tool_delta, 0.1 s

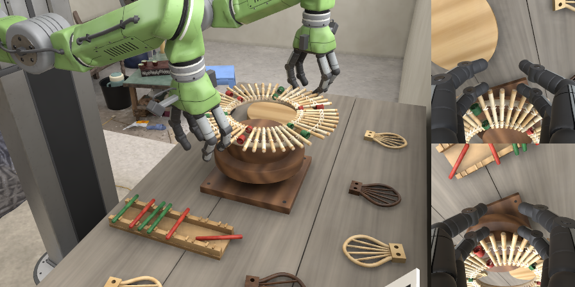R -41 389 632, 10 99 9, -69 0 73, 39, tips 18 -28 147, 18 28 147, -18 28 147, -18 -28 146. L 214 386 880, 1 100 1, 69 0 -72, 40, tips 18 28 146, 18 -28 146, -18 -28 147, -18 28 146. Base. Camera 537, -2 52 85, 100 4 0

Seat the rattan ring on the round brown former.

R519486496500499497500t500500501i500500500m500501500r500501501 L470509501500498497501t500500501i500500499m500501500r500500500 B500500500
